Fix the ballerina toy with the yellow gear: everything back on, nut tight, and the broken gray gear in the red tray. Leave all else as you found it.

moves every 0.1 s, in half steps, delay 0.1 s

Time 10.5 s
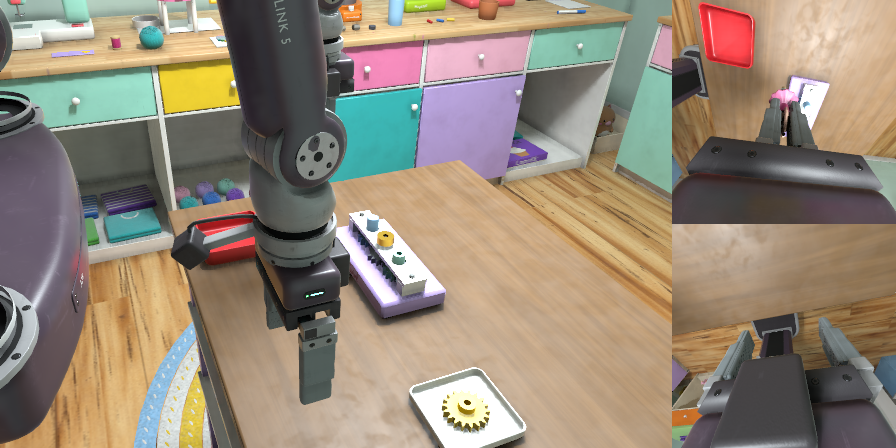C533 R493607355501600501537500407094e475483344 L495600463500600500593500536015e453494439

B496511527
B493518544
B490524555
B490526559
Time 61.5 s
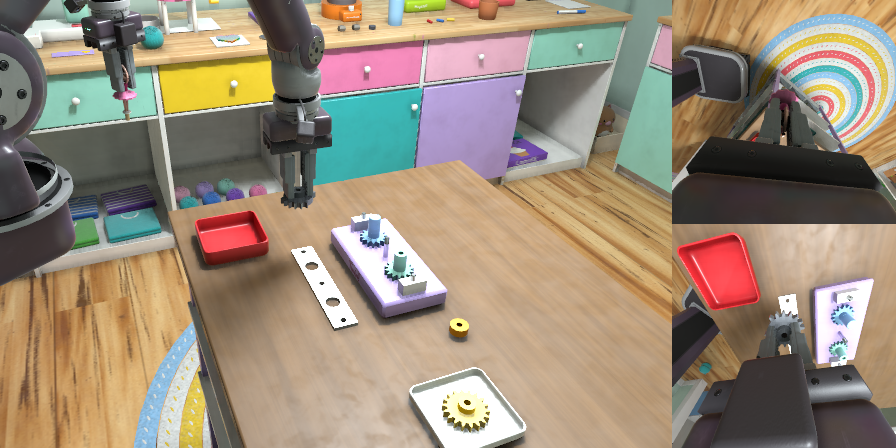C533 R486619456501600500594499535021e463507419 L402600518500600500562500579015e380494475

R405502525
R409508524
R417520523
R440542517
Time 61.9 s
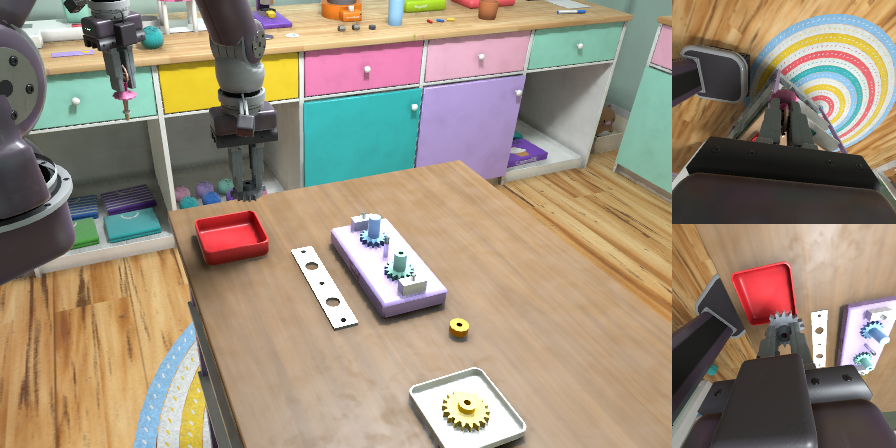C533 R465620462501600500594499535021e451505424 L402600518500600500562500579015e380494475

R465558510
R485554507
R498538502
R502520502
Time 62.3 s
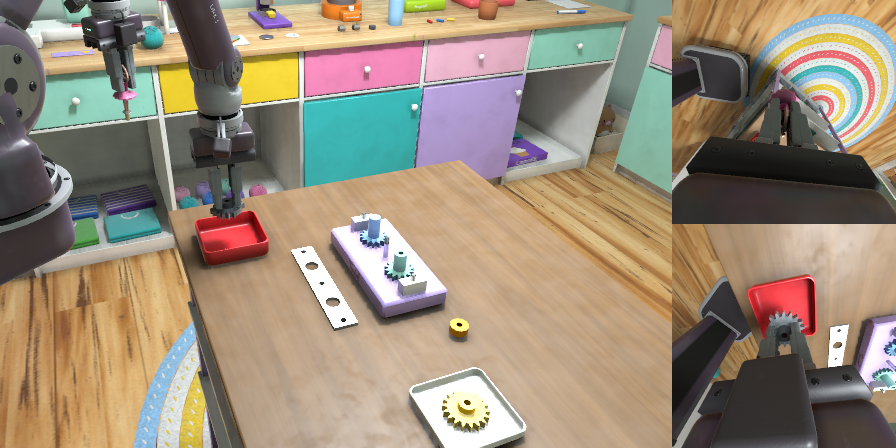C533 R458630464500600500594500535021e447512429 L402600518500600500562500579015e380494475

hold
hold
R504510499
R506524501
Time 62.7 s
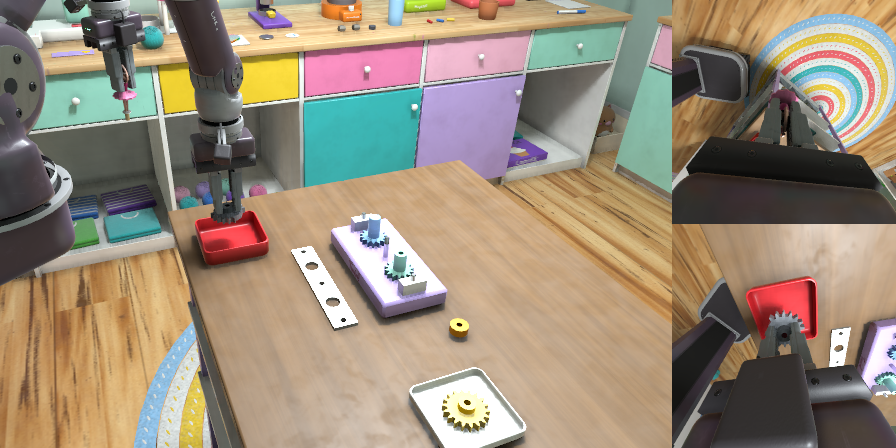C533 R458632464500600500594500535021e447514429 L402600518500600500562500579015e380494475

R506540501
R506552501
R504550501
R502538502
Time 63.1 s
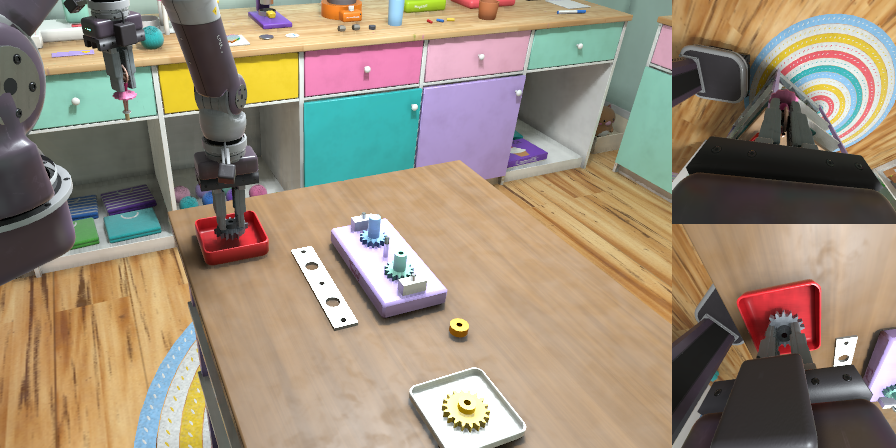C533 R458641464500600499594501535021e448521432 L402600518500600500562500579015e380494475

R502526500
R502518500
R502510500
hold
